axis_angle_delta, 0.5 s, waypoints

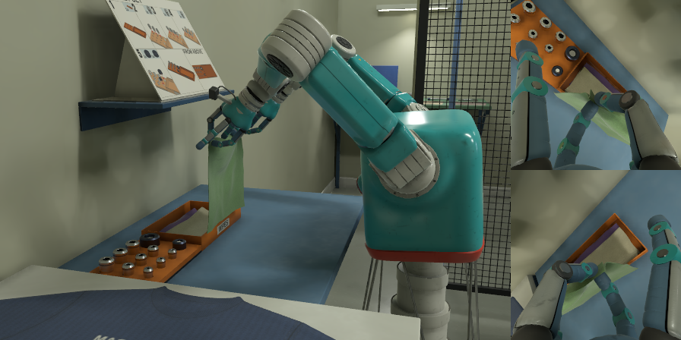R 498 -41 280, 70 2 -71, -71 -1 -70, 0, tips 0 -6 121, 75 0 122, 0 6 120, -75 0 122. L 494 174 280, 70 1 -72, 72 1 70, 0, tips 0 7 121, 81 0 120, 0 -5 120, -76 0 122. Base. Camera -11 1328 488, 32 -92 -22, -95 -32 -1

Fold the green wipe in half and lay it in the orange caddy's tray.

right position: 3.3 -1.1 0.0; rotation: -0.32 -0.77 -0.55 0.8; thumb: 0.0 0.9 -0.6; index: 0.0 0.0 0.0; middle: 0.0 -1.2 -0.8; ring: 0.0 0.0 0.0
left position: 3.4 -1.1 0.0; rotation: -0.33 -0.92 0.22 0.8; gripper: 0.0; thumb: 0.0 -0.9 -0.5; index: 0.3 0.0 -0.3; middle: 0.0 1.2 -0.7; ring: 0.0 0.0 0.0
base: 0.0 0.0 0.0
